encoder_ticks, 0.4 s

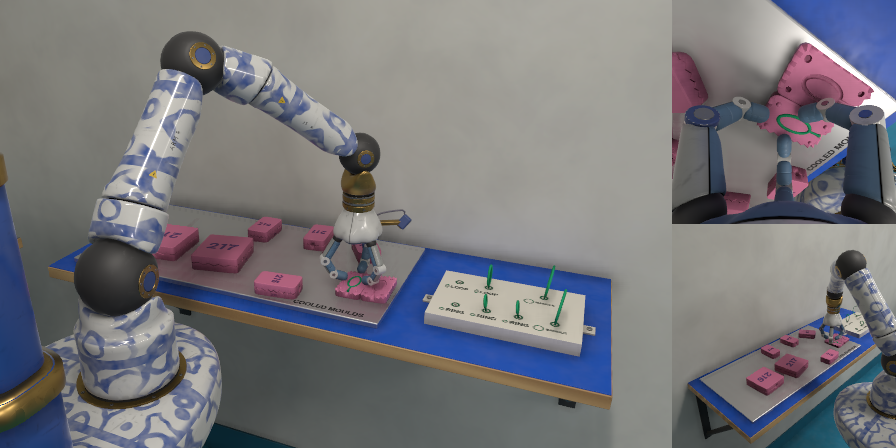R joints -4 34 -43 104 28 53 128, 457 -214 12, -1 0 -100, -100 -2 1, 36, tips 0 -26 132, 22 13 133, -22 13 132. Torso joints 423. Base. Camera -530 -577 584, 85 35 -40, 38 -92 0
1998,2440,1560,3235,2370,2652,3501,36,0,-26,132,22,13,133,-22,13,132,423,0,0,2048

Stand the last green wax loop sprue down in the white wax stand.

2000,2438,1562,3240,2374,2646,3497,25,0,-22,132,17,10,132,-17,10,132,423,0,0,2048
